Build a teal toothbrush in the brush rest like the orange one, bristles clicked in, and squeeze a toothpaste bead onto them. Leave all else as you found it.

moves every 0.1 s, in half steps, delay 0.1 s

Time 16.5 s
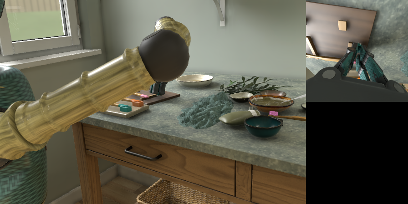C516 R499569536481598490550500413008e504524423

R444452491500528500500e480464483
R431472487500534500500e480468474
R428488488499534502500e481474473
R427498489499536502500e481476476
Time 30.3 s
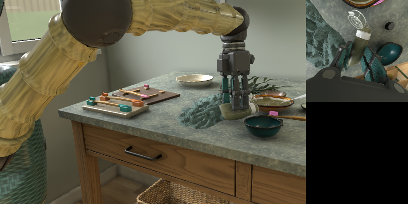C516 R556567465498599487535488407037e476500385

R506498500532498515500
R508502497534498516500
R510504498531498516500
R510506498529498515500
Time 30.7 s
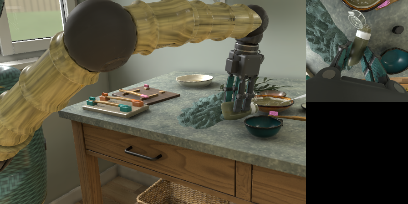C516 R557567465486598511535516408037e478509376

R507504498523500513500
R504502498516500509500
R500504500
R499506502503500500500
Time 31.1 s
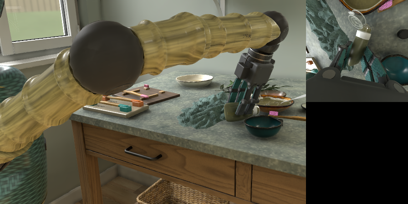C516 R559569464476593528534535413037e480517372

R499506502
R499506502
R499506502
hold
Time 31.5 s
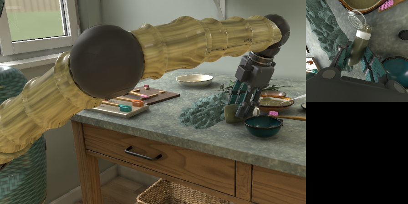C516 R559570465476592530534536413037e480518371

R500504500
hold
hold
R499504502500500500510
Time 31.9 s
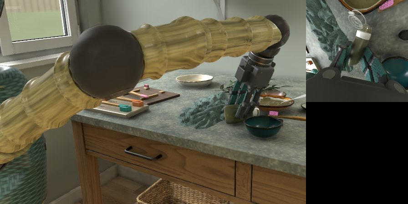C516 R559570464476593530534536413036e481518371

R499502502500500500503
R500502500499500502508
hold
R500502500500500500514
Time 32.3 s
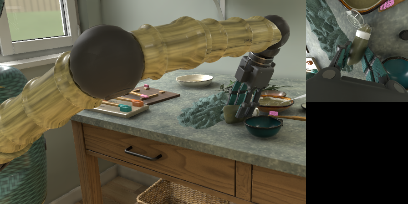C516 R559570465476592529534536413043e481518371

hold
R499498502
hold
R499498502497500497500
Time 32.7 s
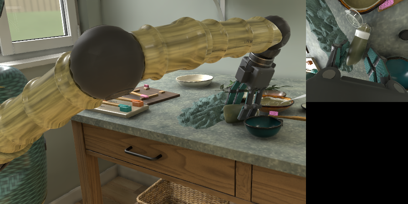C516 R559571464476592529534537413057e481518371

R496500505487498494500
R496500507475496489497
R496500510468494485500
R495500509465494485500
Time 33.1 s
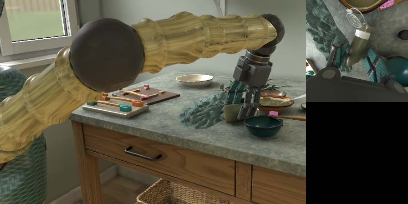C516 R559571465480596520536526411055e480514374

R495502506467494487500e500462543
R496502505468496485500e500466540
R496502505468496485500
R496502507468494485497
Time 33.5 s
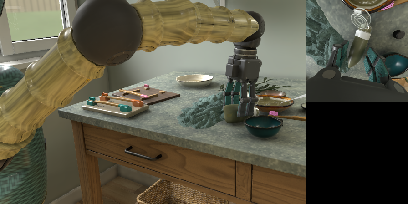C516 R558572466492599492542496409054e480503386

R496504507467494487500
R496504505467494487497
R497504503468494485500
R497504503471496488500
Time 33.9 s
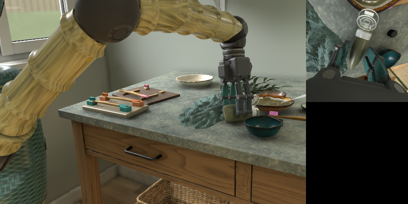C516 R557573467502595470544473414049e479497395

R497502503483498493500
hold
R498498499498500499500
hold
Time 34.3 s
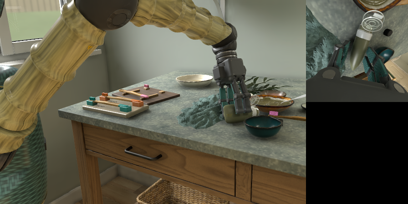C516 R557573468508590457544458420049e478492402

R500500500
R501504498499502502500
R503506497499504502497
R503506500500504500500e507510498
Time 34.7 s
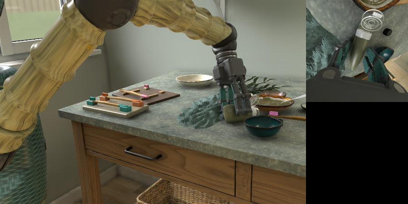C516 R557573467508590457543458420049e479492402

R501504498e507508495
R500504497
hold
hold
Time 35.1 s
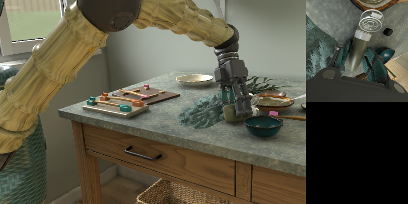C516 R558574467507590457542458419046e480493402

R500502500499500502497
hold
hold
R500502500500500500497
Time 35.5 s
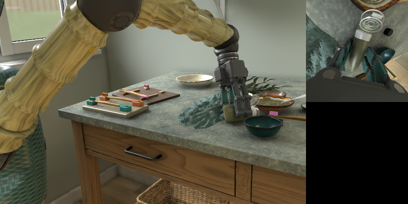C516 R558574467507590456542458420043e480494402

hold
hold
R500500500500500500497
hold
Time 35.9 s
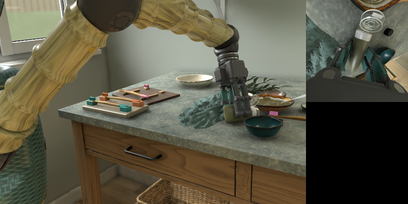C516 R558575467507590457542458419040e480494402

R500500500500500500497
hold
R499500502500500500495
hold
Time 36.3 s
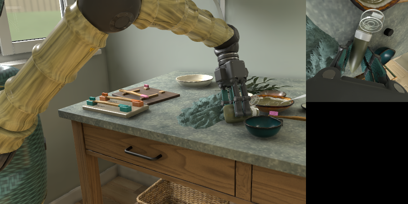C516 R558575467507590457542458419036e480494402

hold
hold
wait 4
R499470502500502503500
R496440502499506504500
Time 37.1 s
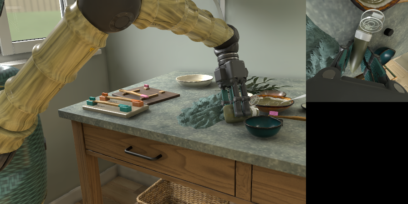C516 R558574467506590457542458419033e480494402

R483418507500510506500
R467414513503514508500e480478504
R439434524508520512500
R414462531510526516500
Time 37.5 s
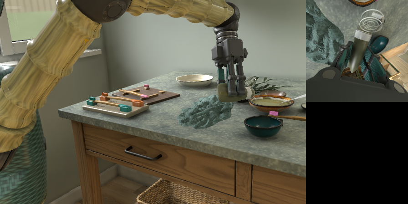C516 R552557469498591458536462415033e476489404

R402478536510528516500
R399486539510528516500
R398486538511528518500
R398488538511526518500
